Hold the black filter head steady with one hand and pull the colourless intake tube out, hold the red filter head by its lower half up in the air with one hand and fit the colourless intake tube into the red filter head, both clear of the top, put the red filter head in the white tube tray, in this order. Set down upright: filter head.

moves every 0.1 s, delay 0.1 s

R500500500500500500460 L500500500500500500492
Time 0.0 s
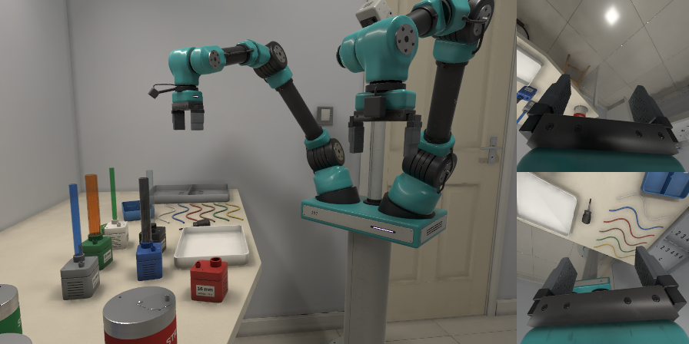C509 R446505499500600500432500573094 L559515400499600500569500427094

R500500499500500500460 L498501501501499501500
R499501498500500500460 L494503502502498502500
R499501497500499500460 L488506505504496505500
R499502495499499501464 L481508508507493508500
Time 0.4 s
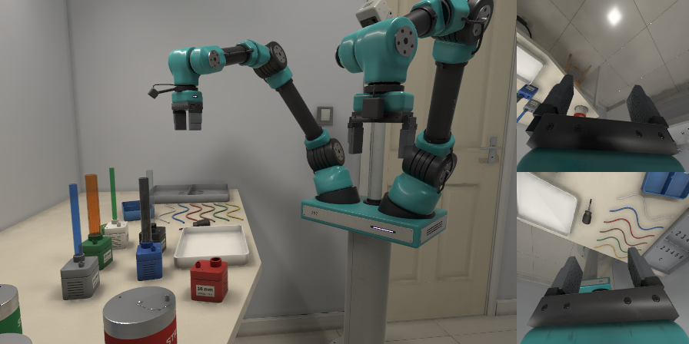C509 R446505498500600500432500573065 L556516402495600503571505430086

R498502492 L476511510509491510500
R497503490499499501500 L473513511510490510500
R497504488499498501500 L472512512510489510500
R496505485498498501500 L471513512511488510500
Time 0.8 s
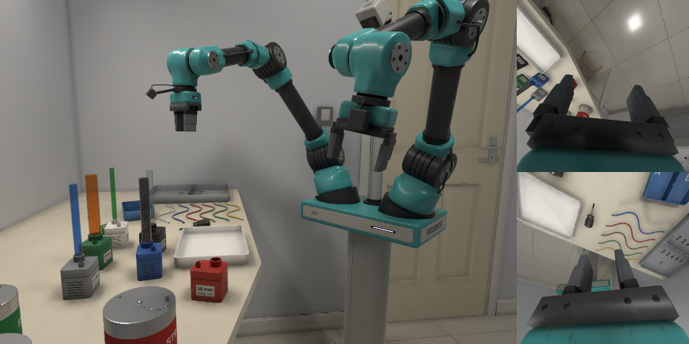C509 R445506494498600498430500572038 L545521406480597515578525443086

R496506483498498501500 L471513511511488510500
R495506481498497502500 L471512511511488510500
R495506480498497502500 L471512512511488509500
R495506480498497502500 L472512512512488508500
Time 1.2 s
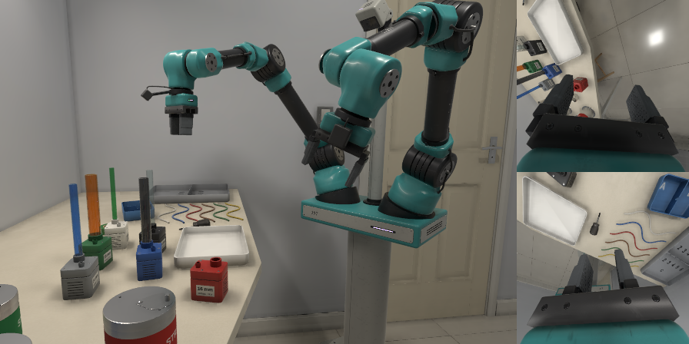C509 R442509485496600495427501569038 L531527412461588526582546466086

R495506480498497502500 L472512511512488508500
R495506480498497502500 L472512511512487508500
R495506480497498501500 L472512511512487507500
R494507479497498501500 L471512511512487506500
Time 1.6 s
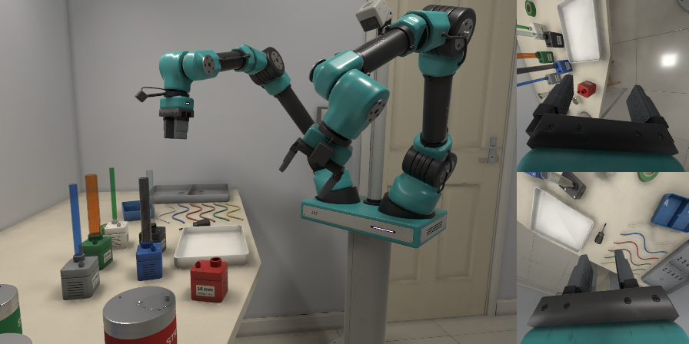C509 R440511477494599492425501566038 L520532416448579532581557488086

R494507480498497502500 L472512511512487506500
R495506481498497502500 L472512511513487506500
R495506480498497502500 L472512510513487505500
R495506480498497502500 L472512510512487504500
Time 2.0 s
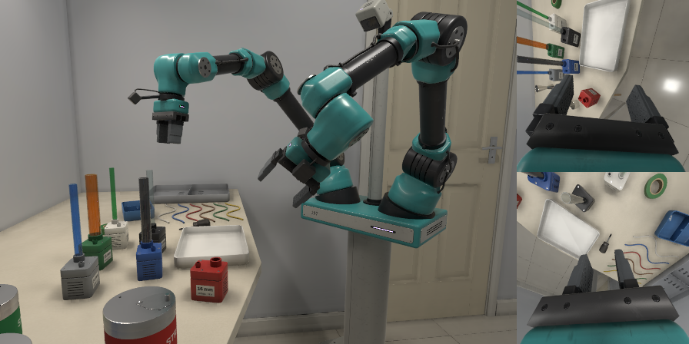C509 R438514469492599488422501563038 L508537421436569535576563515086

R495506480498497502500 L472512510512487504500
R495507480497498502500 L472512511513487504500
R495507479497498502500 L473512510513487503500
R495506480498497502500 L473511510513487503500
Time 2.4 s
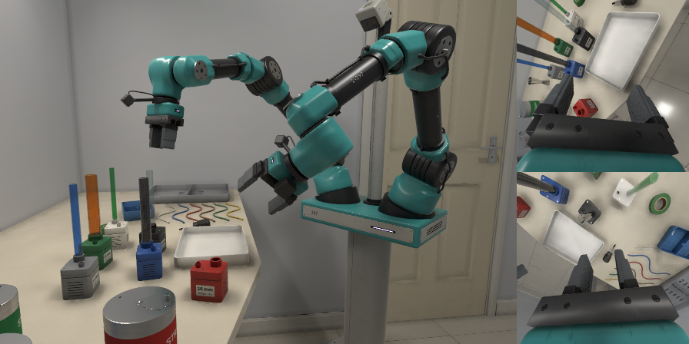C509 R436517460489598485420501560038 L496542425426559533567561541086

R495506480498497502500 L472513510513486503500
R495506480498497501500 L473513509513486502500
R495506480498497501500 L472513510513487502500
R495506483498498502500 L473512510513487502500
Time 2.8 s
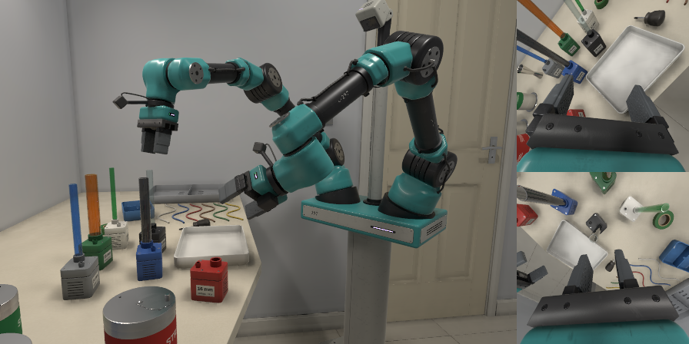C509 R433519451488598482417501556038 L484548430418550528555552565086

R496505485498498502500 L473512509513487501500
R497504487498498501500 L473513509513487501500
R497503490 L472514510513487501500
R497503492499499501500 L472513509513486500500
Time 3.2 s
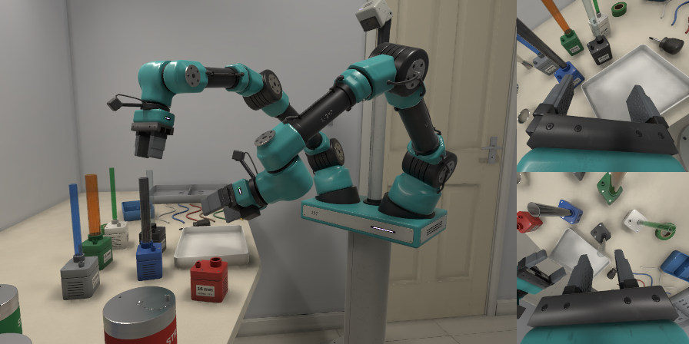C509 R432521446487597479416500554038 L472554434413544521539538584086

R498502494 L473513509513487500500
R499501496 L473513509512487500500
L473514509513487500500
L473513509513487500500
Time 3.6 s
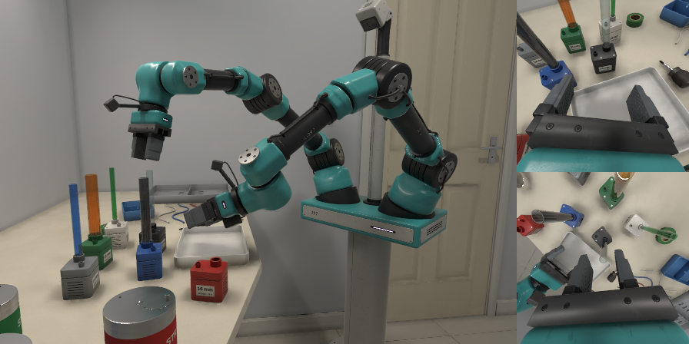C509 R431522444486597478415500553038 L459560438410541511519518597086

L474513509512488500500
L475512509512488500500
L481510506510490500500
L487507504506494500500
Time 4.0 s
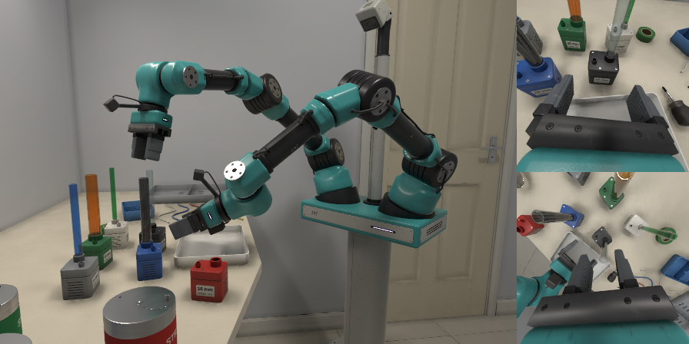C509 R431522444486597478415500553038 L449565442409541503504502600086

L493503502503497500500
hold
hold
L500500500
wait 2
R501504500 L493501500500500500496
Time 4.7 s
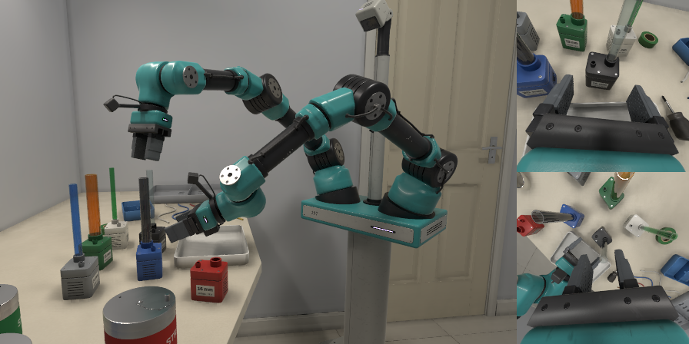C509 R431522444486597478415500553038 L448565442409541502502500600086

R502509502 L485502500500501501500
R503517503 L476504500
R503523503 L472505498
R502527502 L475507500
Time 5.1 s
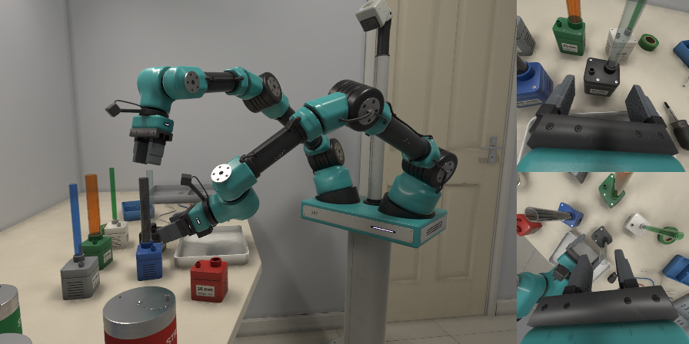C509 R432529445486597478415500553038 L439567442408540503503500600082

R501525501499500500492 L484506500500500501490
R500519500 L492504500
R500512500500500500500
hold
